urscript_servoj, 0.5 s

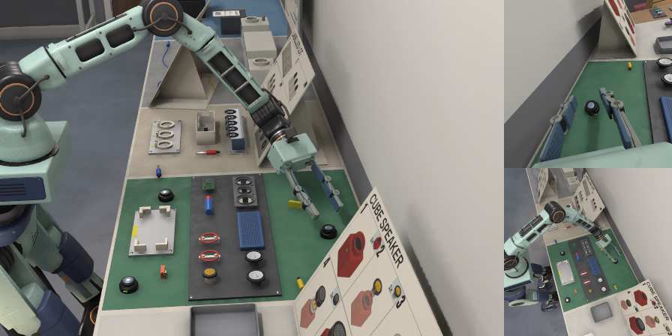R joints -20 65 -12 79 -72 51 -44, 702 -88 64, 40 -76 -51, -89 -45 -1, 53. Torso joints 370. Base. Camera 466 -1456 894, 5 88 -47, 100 -6 -2
servoj([-0.3513, 1.1257, -0.2020, 1.3875, -1.2544, 0.8836, -0.7761])
rq_move(158)
set_torso([0.370])
set_base([0.000, 0.000, 0.0000])

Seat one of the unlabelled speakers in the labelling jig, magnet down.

servoj([-0.3568, 1.1570, -0.2132, 1.3772, -1.2737, 0.8725, -0.7582])
